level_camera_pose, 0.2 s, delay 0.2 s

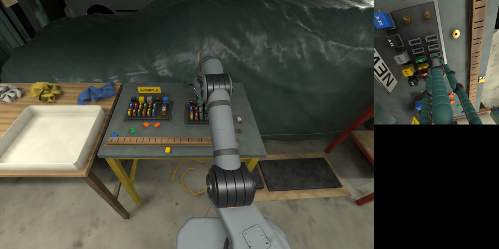R 88 673 688, 5 100 -1, 51 -3 -86, 41. Base. Head 0 49. Camera 754, 0 75 66, 100 0 0
R522668422505600499551497414041 B500500500 E500500

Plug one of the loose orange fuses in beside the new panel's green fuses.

R522663422505600499551497414041
